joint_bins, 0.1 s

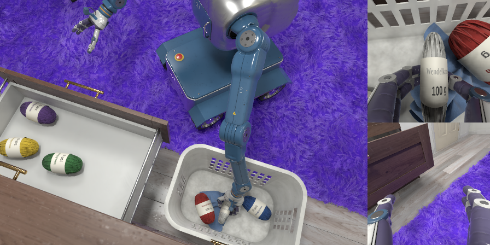R joints 137 17 122 -22 45 92, 627 -232 480, 85 20 -48, 14 -98 -16, 126, tips 0 -75 146, 12 74 147, -12 74 147. L joints 53 44 48 130 -26 -32, 332 683 43, 35 32 -88, 61 -79 -4, 37, tips 0 36 145, 12 -19 145, -12 -15 145. Torso joints 226. Camera 574 670 1512, -16 -32 -93, -90 44 0

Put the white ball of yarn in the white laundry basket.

128 128 128 128 128 128 255 128 128 128 128 128 128 128 128 128 127 127 127 128 128 129 43 128 128 128 128 128 128 128 128 128 128
